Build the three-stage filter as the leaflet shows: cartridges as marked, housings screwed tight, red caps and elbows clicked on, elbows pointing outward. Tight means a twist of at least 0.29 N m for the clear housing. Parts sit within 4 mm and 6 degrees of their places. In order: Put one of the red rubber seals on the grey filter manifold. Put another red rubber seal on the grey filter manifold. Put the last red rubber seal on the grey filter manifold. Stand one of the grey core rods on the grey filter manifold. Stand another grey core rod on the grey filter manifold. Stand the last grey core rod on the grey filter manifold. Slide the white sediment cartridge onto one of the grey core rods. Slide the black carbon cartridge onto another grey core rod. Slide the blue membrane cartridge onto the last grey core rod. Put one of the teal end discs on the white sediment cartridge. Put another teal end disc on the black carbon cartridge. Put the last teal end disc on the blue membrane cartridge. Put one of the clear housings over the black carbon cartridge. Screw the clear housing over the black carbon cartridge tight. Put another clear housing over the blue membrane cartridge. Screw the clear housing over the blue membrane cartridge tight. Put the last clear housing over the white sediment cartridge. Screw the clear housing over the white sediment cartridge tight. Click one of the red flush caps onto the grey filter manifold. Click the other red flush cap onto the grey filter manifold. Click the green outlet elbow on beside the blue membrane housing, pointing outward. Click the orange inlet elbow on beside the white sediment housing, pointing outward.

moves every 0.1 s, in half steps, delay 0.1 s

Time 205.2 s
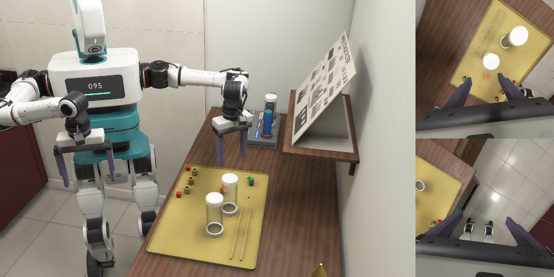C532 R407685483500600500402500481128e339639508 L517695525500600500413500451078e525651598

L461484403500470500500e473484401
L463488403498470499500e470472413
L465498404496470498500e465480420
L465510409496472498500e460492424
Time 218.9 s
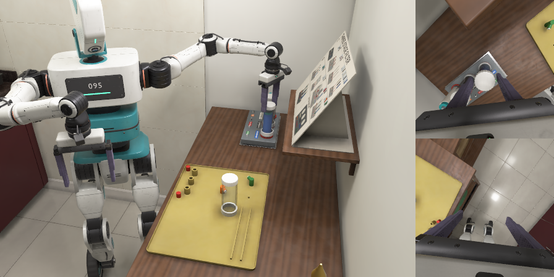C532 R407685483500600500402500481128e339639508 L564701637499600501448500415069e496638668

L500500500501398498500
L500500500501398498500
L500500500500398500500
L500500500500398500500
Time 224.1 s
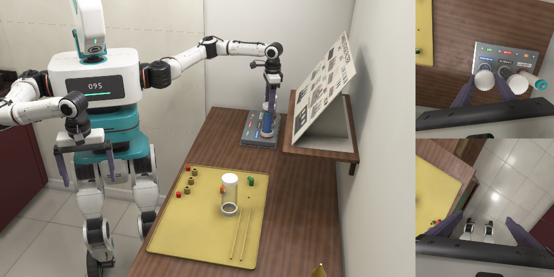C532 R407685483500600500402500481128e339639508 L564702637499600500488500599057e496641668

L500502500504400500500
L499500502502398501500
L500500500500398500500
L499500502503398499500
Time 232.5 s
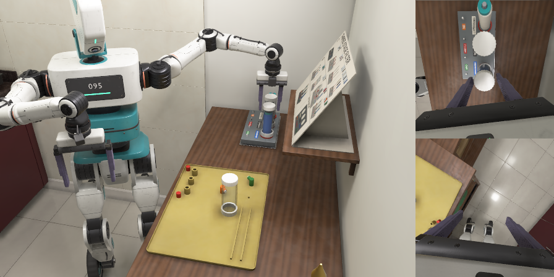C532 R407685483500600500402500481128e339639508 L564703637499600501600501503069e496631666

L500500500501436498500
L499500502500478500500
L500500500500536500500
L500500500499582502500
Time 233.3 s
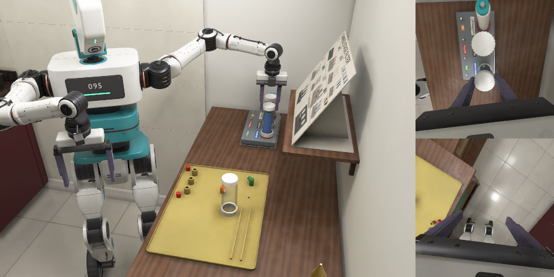C532 R407685483500600500402500481128e339639508 L564703637499600501598501480057e496632667

L502500501499604502504
L502500501499604502500
L502500501500604500500
L502500501500606500500
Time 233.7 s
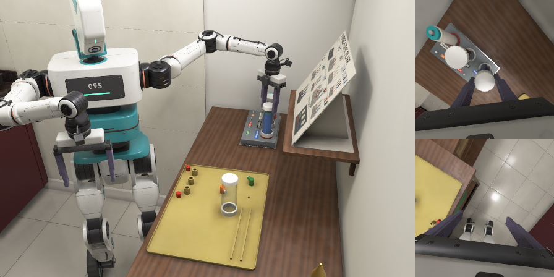C532 R407685483500600500402500481128e339639508 L564703637499600500554501416057e496634667

L502500501500606500500e501518503
L502500501499604502500
L500500500499604502500
L502500501497604501500
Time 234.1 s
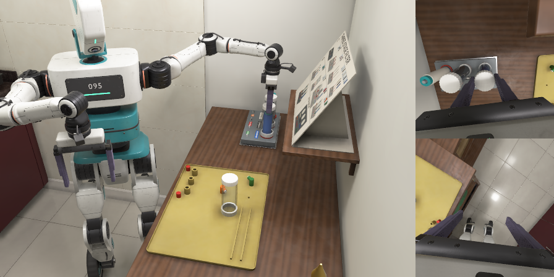C532 R407685483500600500402500481128e339639508 L564703637499600501477501403057e496637667

L502500501497606501500
L502500501497606501500
L500500500496604503500
L500500500496604503500
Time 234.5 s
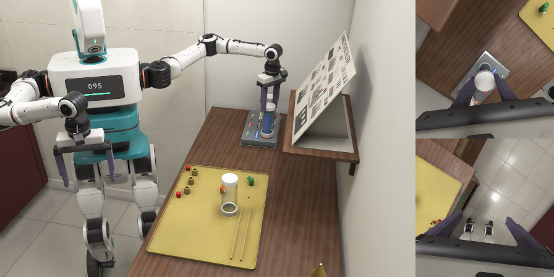C532 R406685483500600500402500481128e339639508 L564703637500600502413501450057e496638668

L500500500498604504500
L500500500500604504500
L502500501500604504500
L502500501500602504500
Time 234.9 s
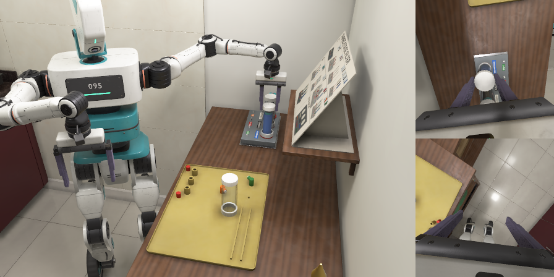C532 R407685483500600500402500481128e339639508 L564703637501600501404501527057e495639668

L502500501500582504500
L502500501503562504500
L502500501504554502500
L502500501504552502500
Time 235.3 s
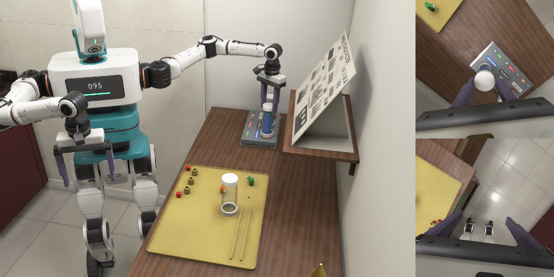C532 R407685483500600500402500481128e339639508 L564703637500600500443500582057e496640668

L502500501504552502500
L502500501502550501500e506506496
L500500500502534501500
hold
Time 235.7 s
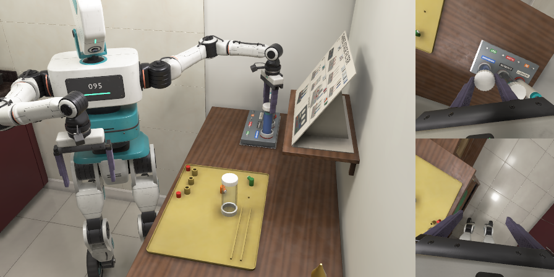C532 R407685483500600500402500481128e339639508 L564703638499600501471499596057e496641668

hold
L498500499500504500514
L498500499500504500512
hold
hold
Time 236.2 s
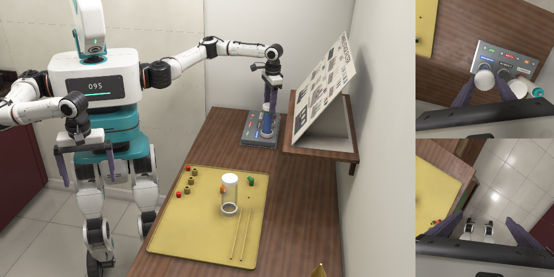C532 R407685483500600500402500481128e339639508 L564703637499600501476499597065e496641668

L500498500
L500480500
L497458496
L491440476499492502500
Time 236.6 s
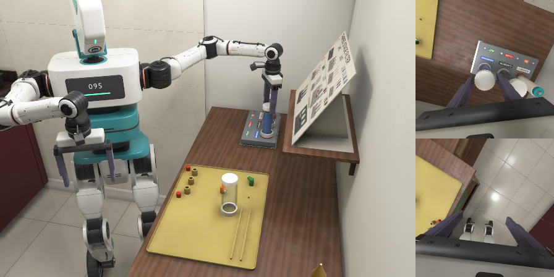C532 R407685483500600500402500481128e339639508 L564701637499600501477499597069e496641668

L482434454499482502500
L471446429499474502500
L464464411498468504509e513468482
L461482403498464504500e517468477
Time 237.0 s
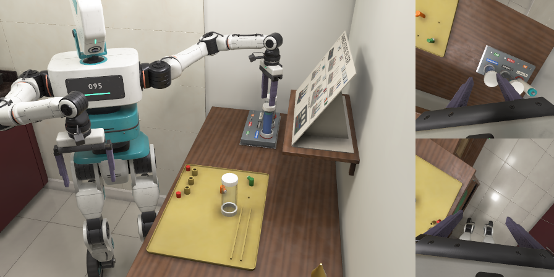C532 R407685483500600500402500481128e339639508 L560688628499600500466499594069e498636666

L459494399498464504500e519484478
L460502397496464503500
L461504400496462503500
L461504400496462505500
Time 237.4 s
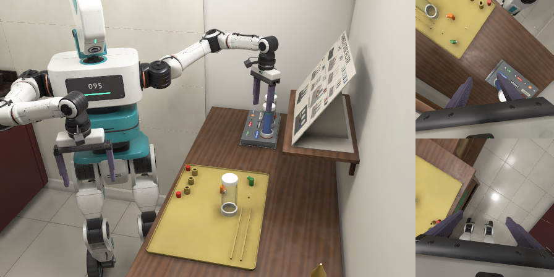C532 R407685483500600500402500481128e339639508 L550686603497600499439499579078e504631659

L461502398496462505500
L461504398496464503500
L461504400497464501500
L459504399495462502500
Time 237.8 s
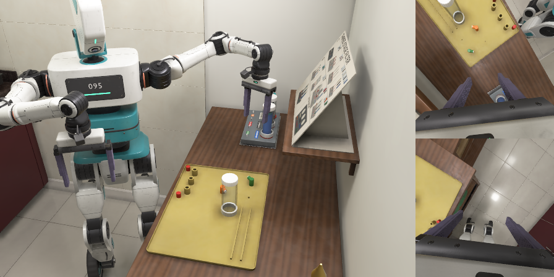C532 R407685483500600500402500481128e339639508 L541687580496600496419499559078e512632648

L461504398495462502500
L461502398496462503500
L461504400497464501500
L461504400496464500500
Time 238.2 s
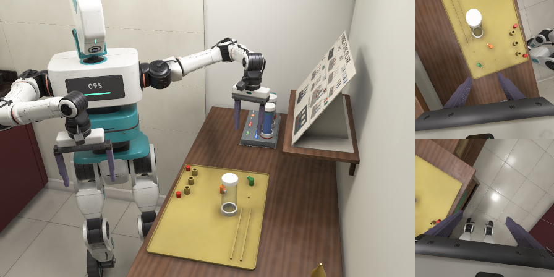C532 R407685483500600500402500481128e339639508 L533687561496600492407499536078e518635637

L461504398496462500500
L463506399496462500500
L463510399496464500500
L464516402496464500500
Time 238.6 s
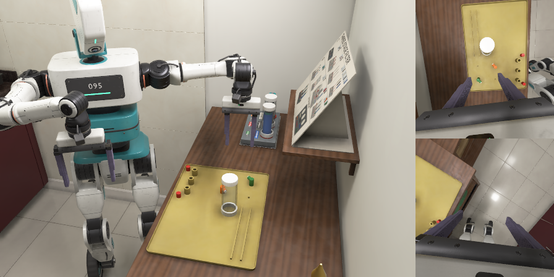C532 R407685483500600500402500481128e339639508 L523689536499599489400500505078e525650610

L465526409496466500500e495536412
L472536427496474498500
L480542449496482498500
L488542473498490499500
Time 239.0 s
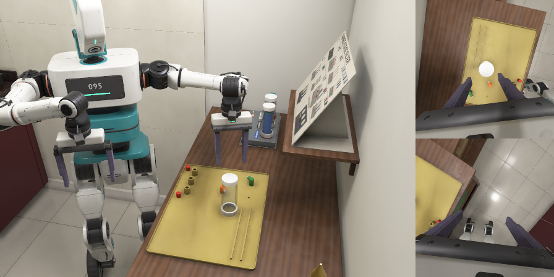C532 R407685483500600500402500481128e339639508 L517694519502599487401500484078e524656596

L498532490498496499500
L501516498
L500504500
hold
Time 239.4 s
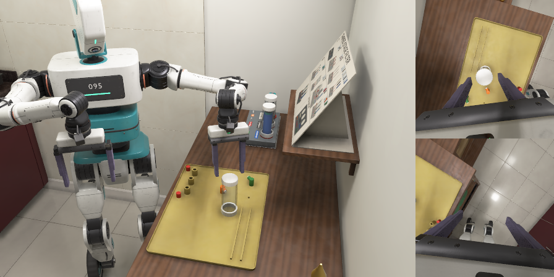C532 R407685483500600500402500481128e339639508 L516701515503599486402501479078e524658595

hold
L502514501
L504528500501498503500
L503534499
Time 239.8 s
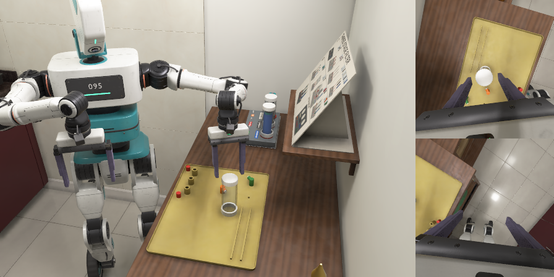C532 R407685483500600500402500481128e339639508 L516703515503599486402500479078e524659595

L500534500500500500500
L500528500
L502518501
L500510500
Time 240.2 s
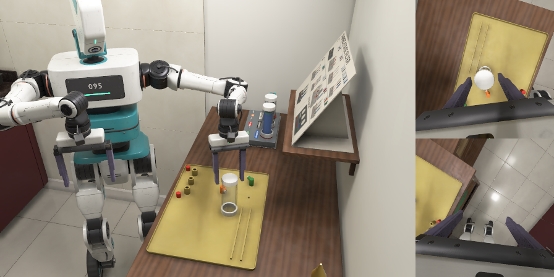C532 R407685483500600500402500481128e339639508 L516710515503599487402500479078e524660596

hold
L500500500
L500498500500500500468
hold
L500500500
hold
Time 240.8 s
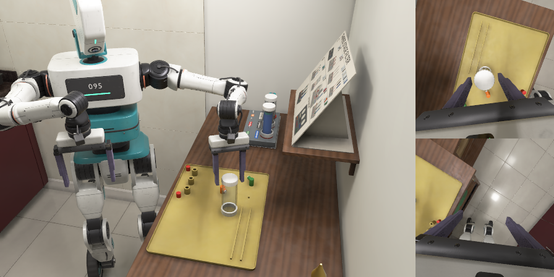C532 R407685483500600500402500481128e339639508 L516710515503599487402500478078e524660597

hold
hold
hold
hold
L502486501500498500500
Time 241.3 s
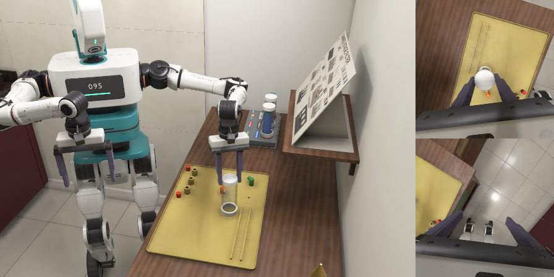C532 R407685483500600500402500481128e339639508 L516711515503599487402500478057e524660597

L505468503500496500500
L514454509500488500500
L523450517500478500500
L530456521500472500500
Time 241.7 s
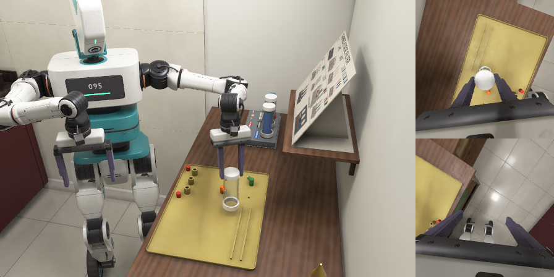C532 R407685483500600500402500481128e339639508 L518703516504599487404500472057e524659596

L530464521500472500500
L526472519500476500500
L522478515500482500500
L515484509500486500500
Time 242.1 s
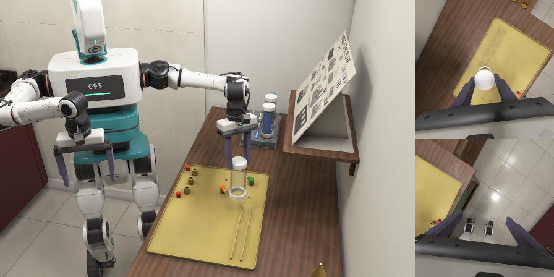C532 R407685483500600500402500481128e339639508 L524696521506599488411500453057e524656599

L510488507500490500500
hold
hold
hold
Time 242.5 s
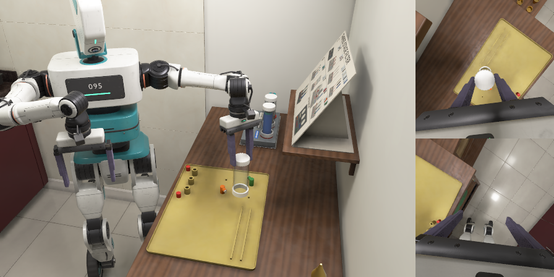C532 R407685483500600500402500481128e339639508 L526694522507599488414499448057e525655600

B500500503
B500500512
B500500526
R502500501 L503500504 B500500539
R504500502 B500500550
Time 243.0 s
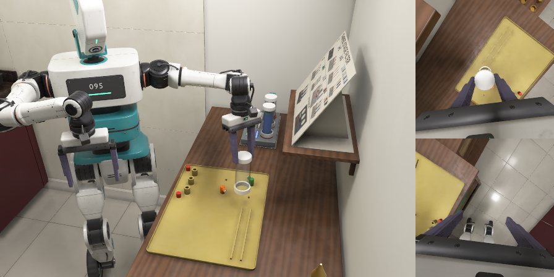C532 R411685484500600500403500477128e343639506 L529694527507599488416500445057e525655605

B500500559
B500500566
L501498503 B500500571
B500500573
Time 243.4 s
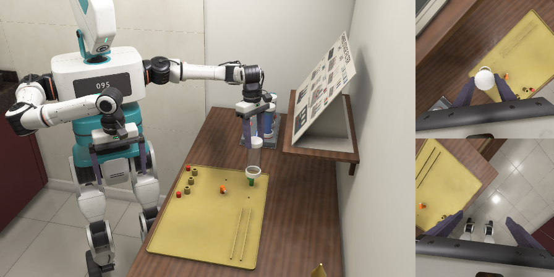C532 R433685490500600500408500460128e362639501 L542694554509599490427499431057e523655630

B500500572
B500500569
R500500500 L498500499 B500500563
B500500555
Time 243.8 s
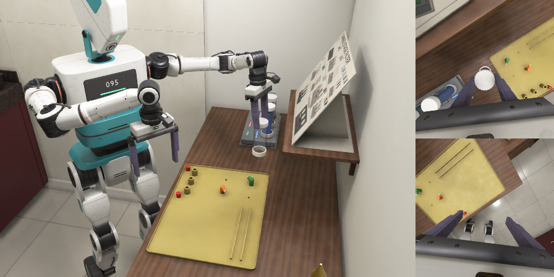C532 R458685504500600500419500441128e387639498 L550694591511599492444499417057e515655660

B500500545
L499498497 B500500533
R498500499 B500500520
hold
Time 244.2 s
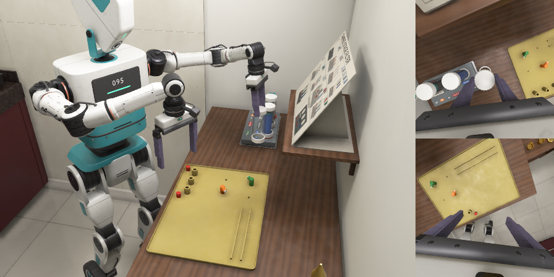C532 R473685516500600500429500430128e403639499 L551694614512599493457499410057e506655678

R497500496 L500500496
hold
hold
hold
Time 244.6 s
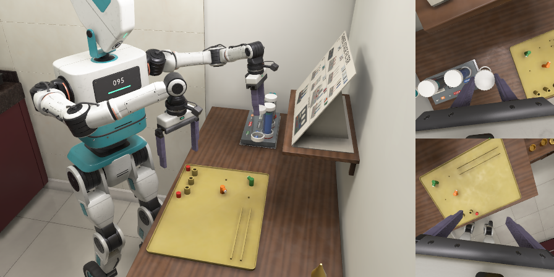C532 R473685516500600500429500429128e403639499 L551694615512599494458499409057e506655679

L500478500
L500456500
L500432500
L500414500e515464476
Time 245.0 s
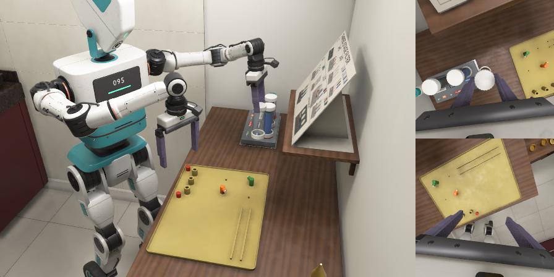C532 R473685516500600500429500429128e403639499 L551689615512599494458499409057e507655677

Re502500501 L504416502500496500500e508442488
Re502500501 L507428508500492500500e502436496
L512434512500490500500e496436500
L523436522498480499500e493438501
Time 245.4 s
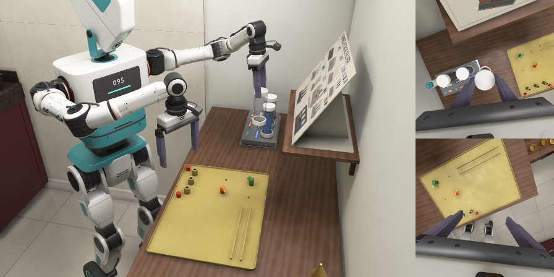C532 R473685516500600500429500429128e403639499 L551672616512599495461500408057e509644674

L534440531499470497500e492442498
L537452539501464498500e493454497
L536466541501462498500e493464497
L533476542501464498500e495472497
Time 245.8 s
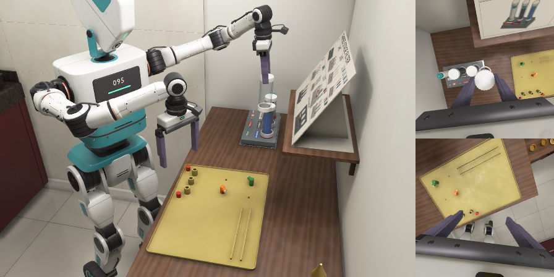C532 R473685516500600500429500429128e403639499 L559659624513599497484499401057e507630673

L532480541501464498500e495480497
L529486542501464498500e496482498
L528490544501464498500e496486498
L525492545500464500500e496488498
